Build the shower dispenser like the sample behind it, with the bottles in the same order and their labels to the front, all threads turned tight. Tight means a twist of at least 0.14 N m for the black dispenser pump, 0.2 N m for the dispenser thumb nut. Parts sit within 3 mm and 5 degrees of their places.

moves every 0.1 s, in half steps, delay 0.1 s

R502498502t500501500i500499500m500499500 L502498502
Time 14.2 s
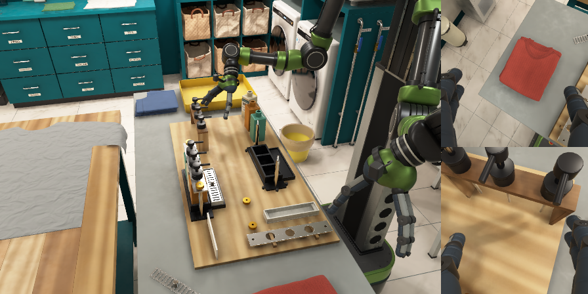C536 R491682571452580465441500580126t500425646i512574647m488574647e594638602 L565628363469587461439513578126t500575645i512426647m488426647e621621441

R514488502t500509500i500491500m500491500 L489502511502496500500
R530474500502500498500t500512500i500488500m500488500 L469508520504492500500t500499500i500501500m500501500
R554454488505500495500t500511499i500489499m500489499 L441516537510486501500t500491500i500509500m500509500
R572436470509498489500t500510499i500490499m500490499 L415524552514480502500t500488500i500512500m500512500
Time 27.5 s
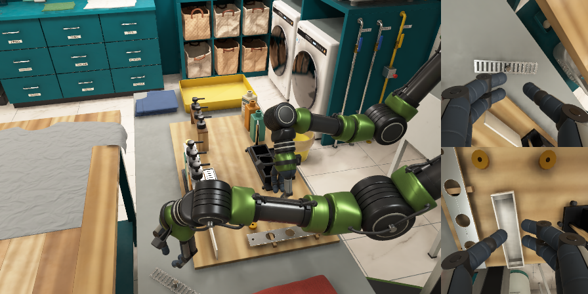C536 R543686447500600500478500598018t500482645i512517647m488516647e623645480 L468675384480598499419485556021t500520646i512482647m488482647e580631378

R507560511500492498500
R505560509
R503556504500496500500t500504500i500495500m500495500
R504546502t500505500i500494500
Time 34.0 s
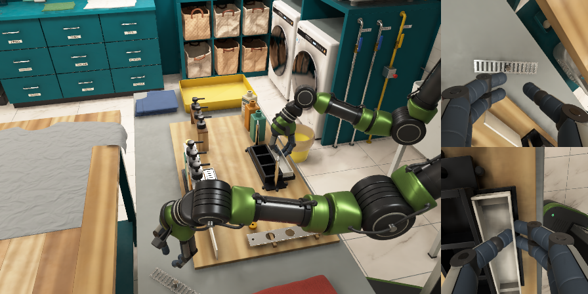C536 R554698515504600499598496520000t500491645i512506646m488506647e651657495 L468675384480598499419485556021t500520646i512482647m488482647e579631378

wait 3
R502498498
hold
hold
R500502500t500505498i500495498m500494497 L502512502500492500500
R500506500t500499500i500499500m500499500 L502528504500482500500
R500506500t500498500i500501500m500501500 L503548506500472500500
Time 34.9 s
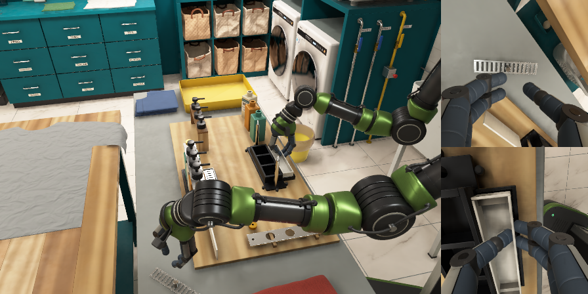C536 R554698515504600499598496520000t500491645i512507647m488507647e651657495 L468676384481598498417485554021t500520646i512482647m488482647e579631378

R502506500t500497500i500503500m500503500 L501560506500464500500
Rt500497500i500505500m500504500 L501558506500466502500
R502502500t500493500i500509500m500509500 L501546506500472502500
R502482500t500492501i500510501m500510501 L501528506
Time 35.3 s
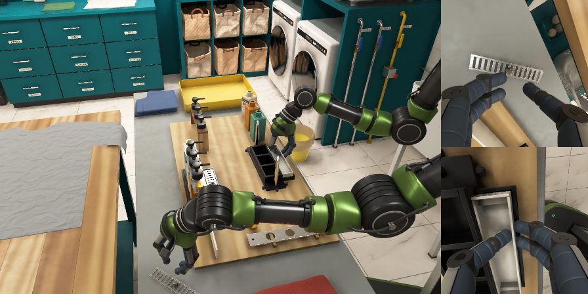C536 R554698515504600499598497520004t500487645i512508646m488508646e651657495 L468685385481598495409485539021t500520646i512482647m488482647e581632381

R503460504t500496500i500510501m500510500
R500434520503500510500t500491500i500512500m500512500 L502502500498496502500
R499420540504500521500t500484500i500517500m500516500
R497412560507500527500t500477500i500522500m500522500
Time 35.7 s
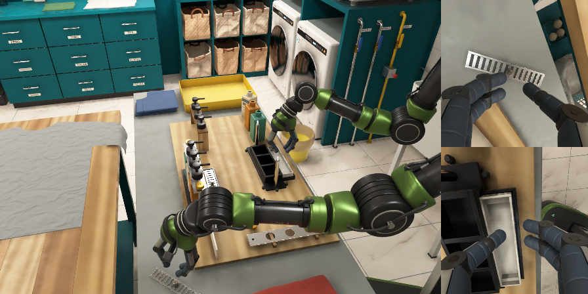C536 R553692516501600499598499520027t500478645i512522646m488522646e650657495 L467688385481598494407484534021t500520646i512482647m488482647e581633382

R495410576507500527500t500482500i500518500m500518500 L504496500500500500500
R492410582502500514500m500511500
R490414581498500500500
R490428569497500492500
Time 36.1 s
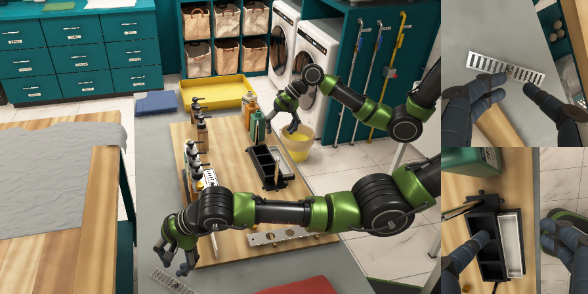C536 R552678528489599502597510520066t500458645i512541646m488541647e650656498 L468688385481598493407484534021t500520646i512482647m488482647e581633382

R493446554495502489500
R498466532
hold
hold
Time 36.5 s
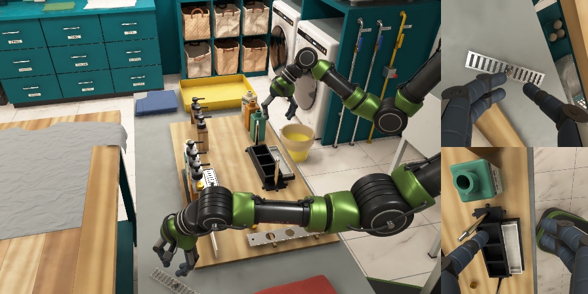C536 R551670536494600500598506519068t500457645i512542646m488542647e641653504 L467688386481598493407484534021t500520646i512482647m488482647e581633382

hold
hold
hold
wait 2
L502500498
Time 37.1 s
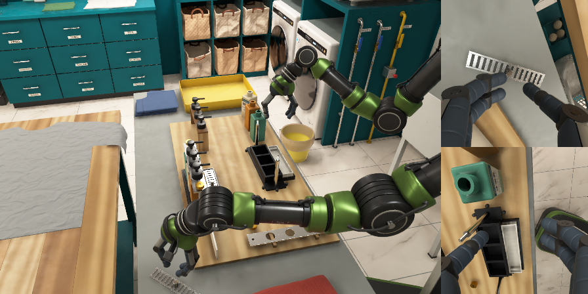C536 R551669537494600499598506519068t500457645i512542646m488542647e641653505 L467688386481598493407484534021t500520646i512482647m488482647e581633382

hold
hold
hold
L500522498
L498546498500498498500
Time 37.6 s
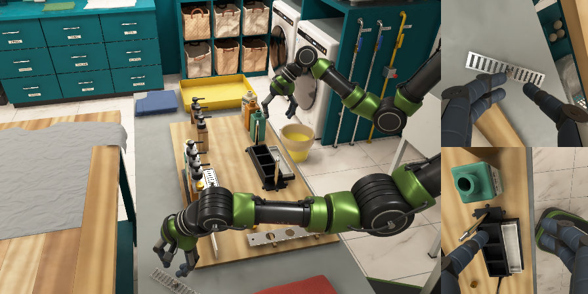C536 R551669537494600499598506519068t500457645i512542646m488542647e641653505 L467688385481598493407484534021t500520646i512482647m488482647e581633382

L498566498
L496570498t500496500i500504500m500504500
L498564498t500495500i500505500m500505500
L498550498t500495500i500505500m500505500
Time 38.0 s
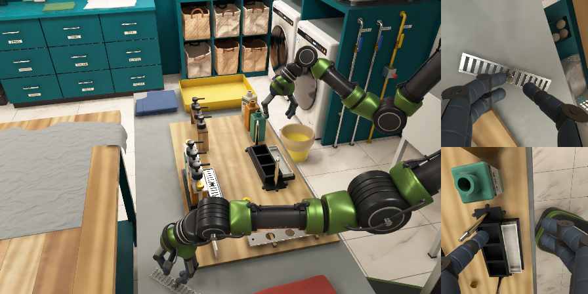C536 R551669537494600499598506519068t500457645i512542646m488542647e641653505 L467699385482598493407485533018t500518646i512483647m488483647e578629382

R502498500 L502530498t500495500i500505500m500505500
L504514498t500495500i500505500m500505500
Lt500495500i500505500m500505500
Lt500495500i500506500m500506500
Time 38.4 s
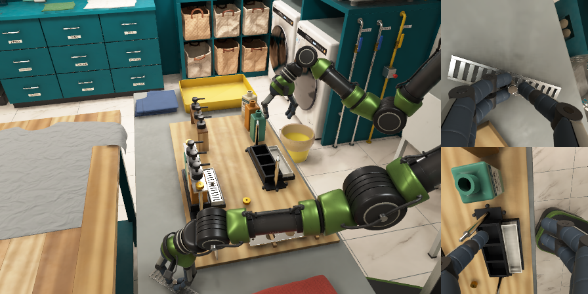C536 R551669537494600499598506519068t500457645i512542646m488542647e641653505 L466704385482598493407485533007t500512646i512488647m488488647e576627382

Lt500500499i500506500m500506500
Lt500497499i500502499m500502499
Lt500493497i500503498m500503498
L502498500t500491497i500503498m500503498
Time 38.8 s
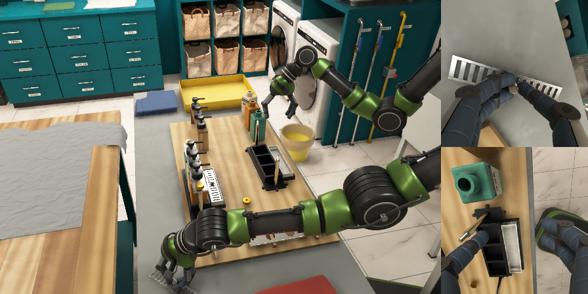C536 R551669537494600499598506519068t500457645i512542646m488542647e641653505 L466704385482598493407485533003t500512646i512492647m488492647e576627382

L502488500m500504498
L502478500i500504498m500505498
L504470500
L504468498
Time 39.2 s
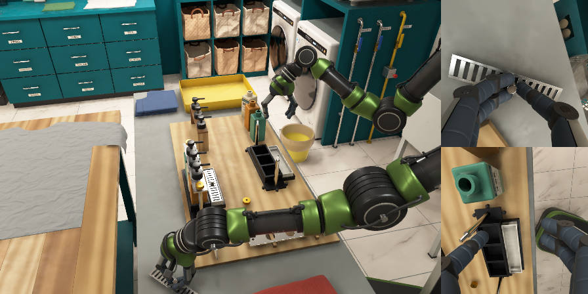C536 R551669537494600499598506519068t500457645i512542646m488542647e641653505 L466702385482598493407485533001t500509645i512492647m488491647e577628382

L504476498t500495498i500504498
Lt500496498m500504498
hold
Lt500495498m500505498
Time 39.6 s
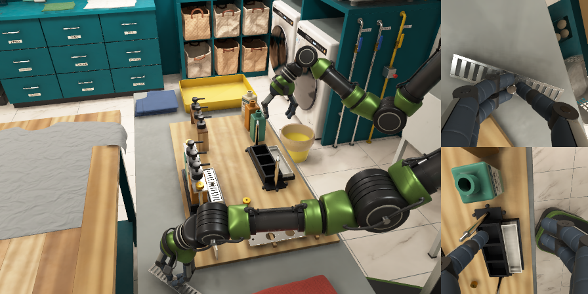C536 R551669537494600499598506519068t500457645i512542646m488542647e641653505 L466699385482598493407485533001t500509645i512491647m488491647e578629382

L502496500t500494498i500505498
hold
L504492500
L505474505
L509448509500502500500
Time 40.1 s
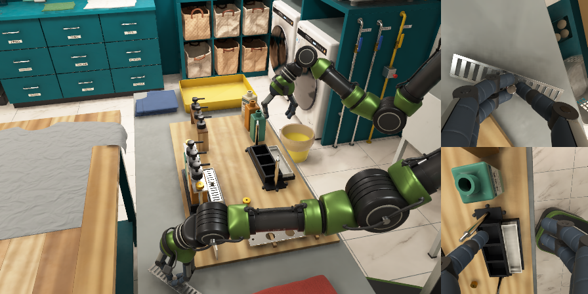C536 R551669537494600499598506519068t500457645i512542646m488542647e641653505 L466699385482598493407485533001t500509645i512491647m488491647e578629382

L514416518500504500500
L523392529500506500500
L535380545500508500500
L543378558500510498500
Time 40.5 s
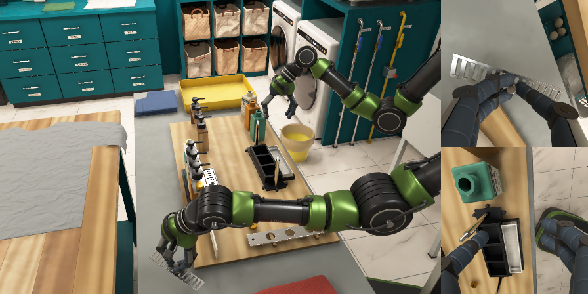C536 R551669537494600499598506519068t500457645i512542646m488542647e641653505 L469683389482598494408485536001t500509645i512491647m488491647e582634383

L554386571500512498500
L561396582500514498500
L567408593500516496500
L571418599498518496500
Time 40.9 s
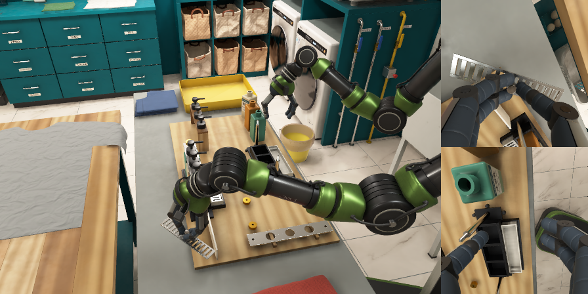C536 R551669537494600499598506519068t500457645i512542646m488542647e641653505 L478666401482598495410485542001t500509645i512491647m488491647e587637387

L576428604498518496500
L578436608498520496500
L579444610500520496500
L581452613500520496500
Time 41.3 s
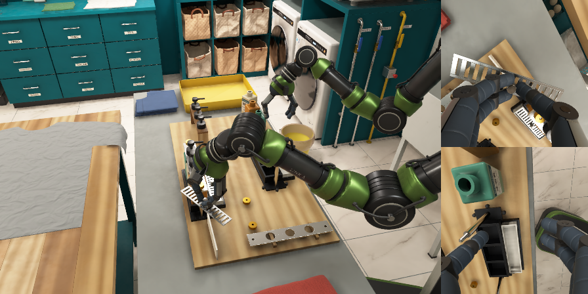C536 R551669537494600499598506519068t500457645i512542646m488542647e641653505 L490656418483598496415487551001t500509645i512491647m488491647e591640394

L583460615500520496500
L583464615500520496500
L584472617500522496500
L584478617500522496500
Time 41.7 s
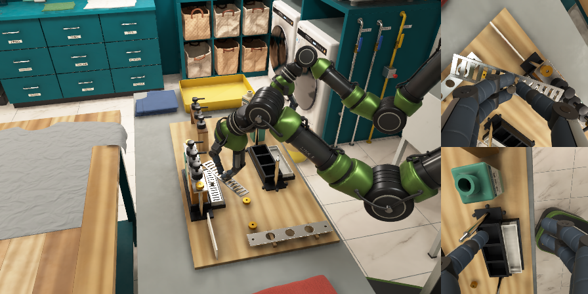C536 R551669537494600499598506519068t500457645i512542646m488542647e640653505 L501650434484599498420489559001t500509645i512491647m488491647e594641399

L584486617500522496500
L584490617500520496500
L584496617500520496500
L584502617500522496500
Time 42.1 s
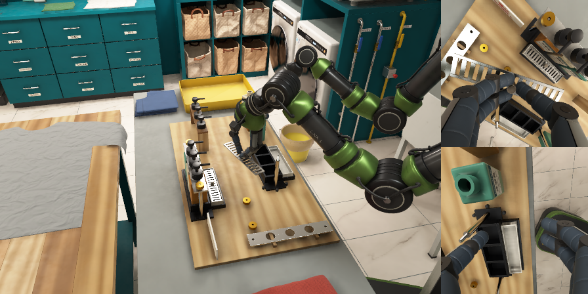C536 R551669537494600499598506519068t500457645i512542646m488542647e640653505 L514648454486599499428490569001t500509645i512491647m488491647e598642406

L584510617500522496500
L584516617500522498500
L585526615500520498500
L583534613500520498500
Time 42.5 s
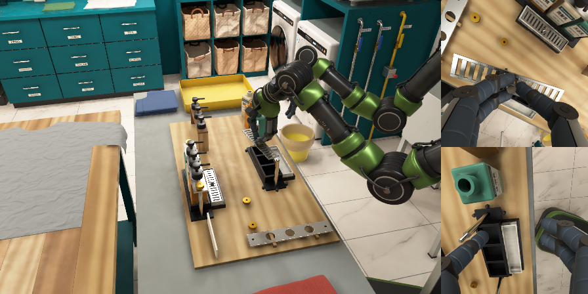C536 R551669537494600499598506519068t500457645i512542646m488542647e640653505 L529651475488599501438492578001t500509645i512491647m488491647e605642415

L581544611500520496500
L578554606500520496500
L575568600500518496500
L569582593500518498500
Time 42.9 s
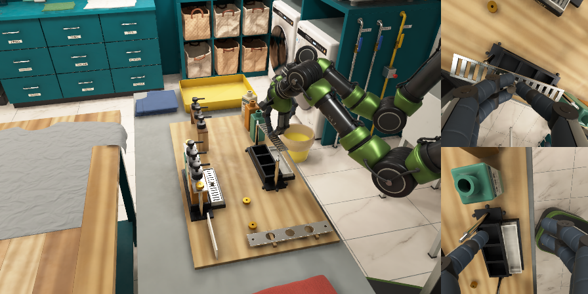C536 R551669537494600499598506519068t500457645i512542646m488542647e640653505 L540658491489599501445493583001t500509645i512491647m488491647e609643419

L561596582500516498500
L552610569500512498500
L538618549502510498500
L524620533
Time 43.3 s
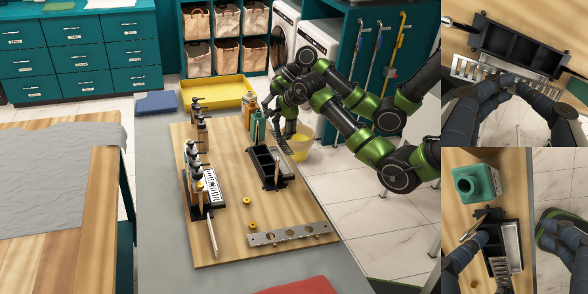C536 R551669537494600499598506519068t500457645i512542646m488542647e640653505 L550674504491600501452494588001t500509645i512491647m488491647e614643422

L510602515502504500500
L500578504
L494546497
L496522498
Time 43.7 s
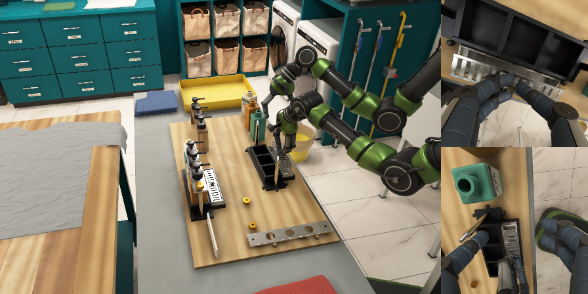C536 R551669537494600499598506519068t500457645i512542646m488542647e640653505 L551690507491600502454494589001t500509645i512491647m488491647e616644422

Lt500496499i500503499m500504499
hold
Lt500496498
Lm500504498
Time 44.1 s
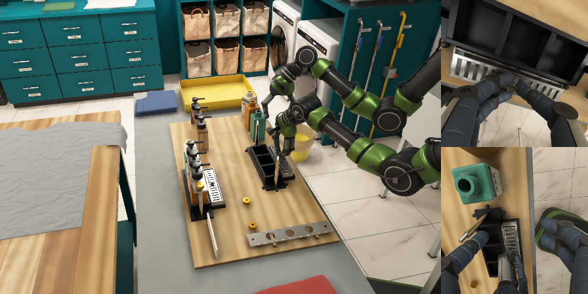C536 R551669537494600499598506519068t500457645i512542646m488542647e640653505 L551692508491600502454494589001t500509646i512491647m488490647e616644422

hold
hold
L500498496
hold
L500496496
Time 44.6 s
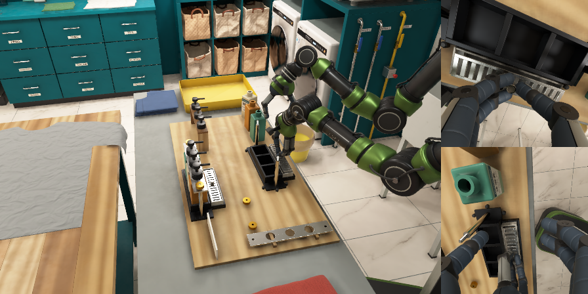C536 R551669537494600499598506519068t500457645i512542646m488542647e640653505 L551692507491600502454494589001t500509645i512491647m488490647e616644422

L500496496
hold
hold
L502504496496500502500
L502510498494500503500
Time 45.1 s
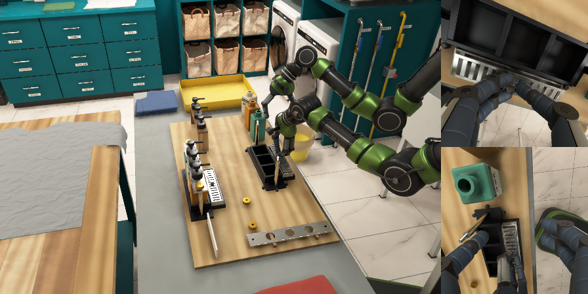C536 R551669537494600499598506519068t500457645i512542646m488542647e640653505 L551691507491600502454494589001t500509645i512491647m488490647e616644422

L502514498
L502516498
Li500504498
Lt500495498m500505498
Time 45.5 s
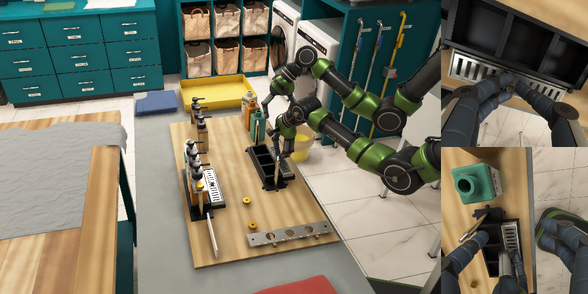C536 R551669537494600499598506519068t500457645i512542646m488542647e640653505 L551694507490599499454496589001t500509645i512491647m488490647e616644422

Li500505498
hold
hold
R504488517502500504500 L502502498t500497499i500502499m500503499
R507478539503500506500 L502504498t500499500i500499500m500500501
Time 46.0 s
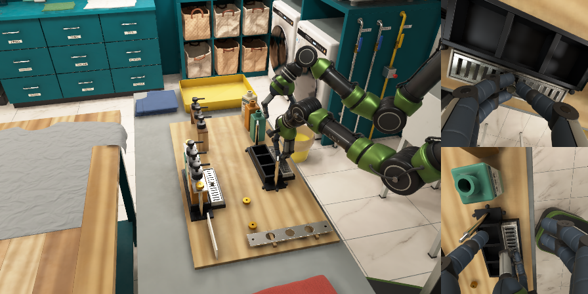C536 R551669537494600499598506519068t500457645i512542646m488542647e640653505 L551694507490599499454496589001t500509645i512491647m488491647e616644422

R511478574505500511500 Lt500502500i500498500m500498500
R514490600506502515500 Lt500503500i500497500m500497500
R515508613506502517500 Lt500504500i500497500m500496500
R515526611508502517500 L502494498t500505500i500495500m500495500
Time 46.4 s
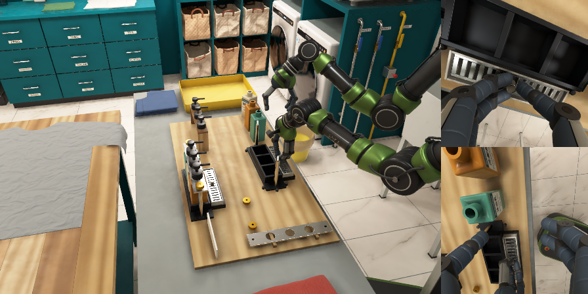C536 R552667549488599502598511519068t500457645i512542646m488542647e641652508 L551695507490599500454496589006t500512645i512489647m488489647e616644422

R513534590506502513500 L502474496i500495500m500495500
R510536564505502511500 L497450496t500503500i500497500m500495500
R508524535 L467430490500502502500t500510500i500490500m500489499
L434424482497506506500t500518500i500483500m500483500
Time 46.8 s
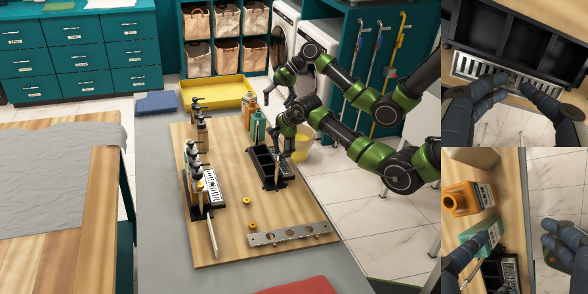C536 R554673564481598505597518518068t500457645i512542646m488542647e644652512 L550689507490599499454496589019t500518646i512482647m488482647e616644423

L406432460495510511500t500524500i500476500m500477500
L395448437494512515500t500519500m500482500
L394462415492514517500
L397472399492516519500
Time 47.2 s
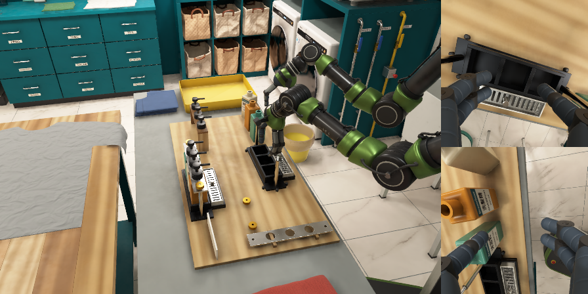C536 R554674565480598505597519518068t500457645i512542646m488542647e644652512 L536681501484599498459495591063t500541646i512461647m488461647e610641423

L405480388492516519500
L412488380492516519500
L419494373491516521500
L425498370491518521500
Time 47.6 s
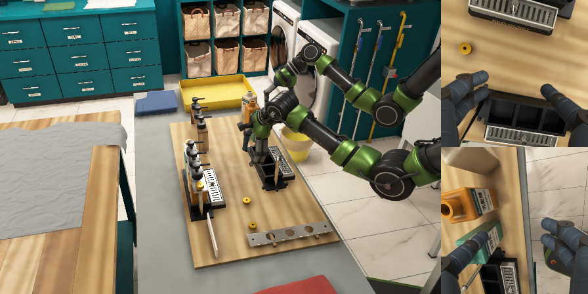C536 R554673565480598505597519518068t500457645i512542646m488542647e644652512 L520678484473596495468496595067t500543646i512459647m488458647e606642416

L434504365491518521500
L442506362491518521500
L453514357492516519500
L463520356492516519500
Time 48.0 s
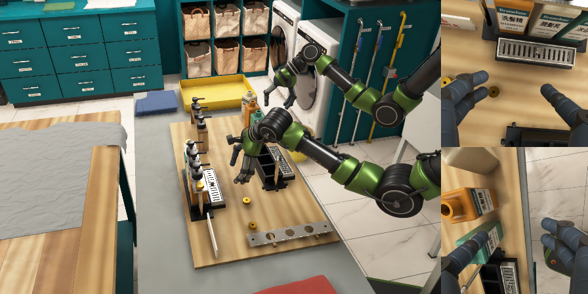C536 R554674565480598505597519518068t500457645i512542646m488542647e644652512 L508679462462592494478497598067t500543646i512459647m488458647e606646406

L477530360492514517500
L492536370492512515500
L509540396495508511500
L519536426497506508500
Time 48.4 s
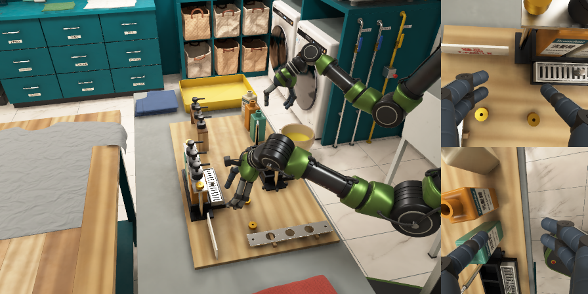C536 R554673565480598505597519518068t500457645i512542646m488542647e644652512 L504684439452588494486500599068t500543646i512459647m488458647e613652394

L517524456
hold
hold
hold
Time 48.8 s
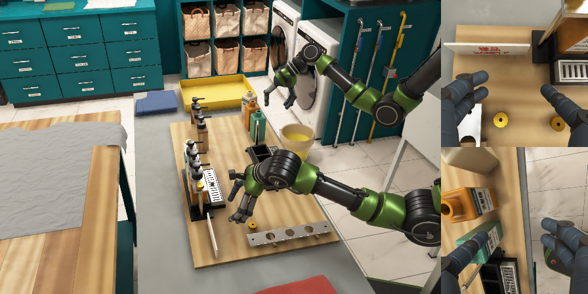C536 R554673565480598505597519518068t500457645i512542646m488542647e644652512 L506687433451587494488500599068t500543646i512459647m488458647e616654392

L502500498
hold
R502498498
hold
hold
R500498496
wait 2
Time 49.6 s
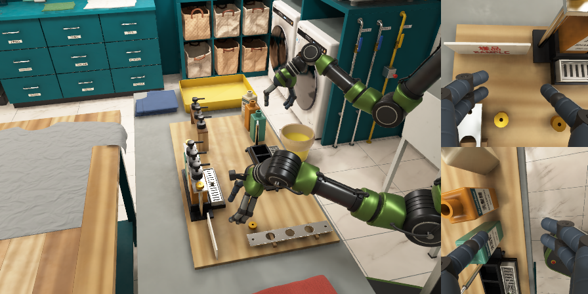C536 R554674565480598505597518518068t500457645i512542646m488542647e644652512 L506688433451587494488500599068t500543646i512459647m488458647e617654391

hold
R491482489506500499500
R479466475511500495500
R455454454521500490500
R437452436530500487500
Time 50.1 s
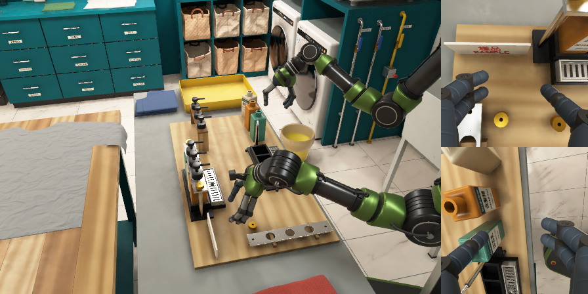C536 R552672563481598507597517519068t500457645i512542646m488542647e643652512 L506687433451587494488500599068t500543646i512459647m488458647e617654391

R425462422534500486500
R421476420536500486500
R434496432530500487500
R452508448523500491500
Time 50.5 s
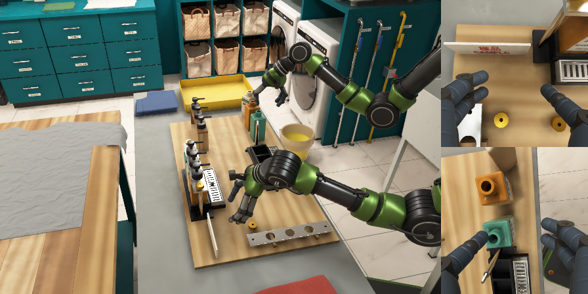C536 R541666553489597524598506521068t500457645i512542646m488542647e635650508 L506688433451587494488500599068t500543646i512459647m488458647e617654391

R474510469
hold
hold
hold
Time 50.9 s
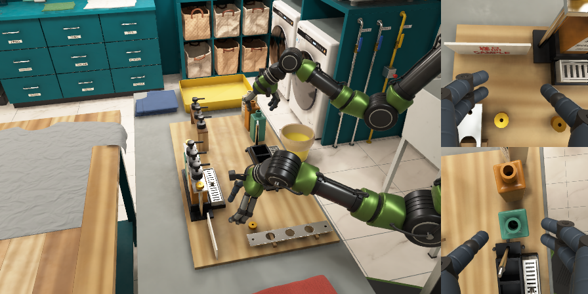C536 R535667547493594533598500521068t500457645i512542646m488542647e631649504 L506688433451587494488500599068t500543646i512459647m488458647e617654391

hold
R500524502500494500500
R499548506500490500500
R501568510
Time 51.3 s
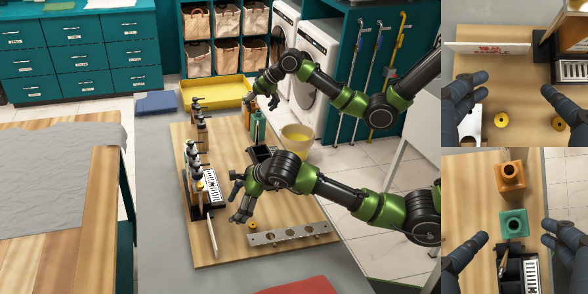C536 R535668547493594533598500522068t500457645i512542646m488542647e631649504 L506688433451587494488500599068t500543646i512459647m488458647e617654391

R501572512500492500500t500504500i500496500m500496500
R501564512t500512500i500488500m500488500
R499550508t500512500i500488500m500488500
R500532504t500501500i500499500m500499500
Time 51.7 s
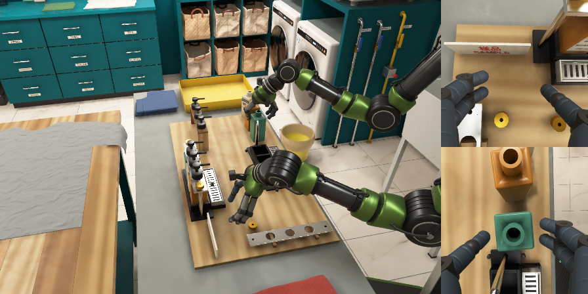C536 R534680549491594533596500526054t500464646i512535646m488535647e634650504 L506688433451587494488500599068t500543646i512459647m488458647e617654391

Rt500509498i500493499m500493499
Rt500521494i500484497m500484496
Rt500532488i500475493m500475493
Ri500475493m500475492
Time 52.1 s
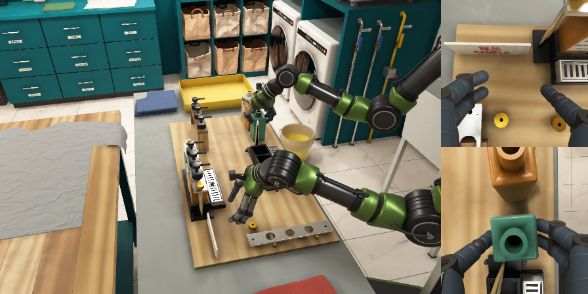C536 R534683550491594533596500527045t500470645i512531646m488531646e634650504 L506688433451587494488500599068t500543646i512459647m488458647e617654391

Rt500530488i500474492m500474492
R502496498t500529489
R506480499
R513458495
